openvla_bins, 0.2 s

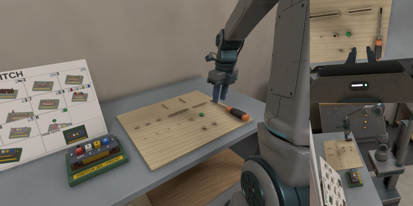R 260 -20 666, 4 87 50, 88 -27 39, 31. Camera 1270, -4 -87 -49

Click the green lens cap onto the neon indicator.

98 140 139 128 128 128 71
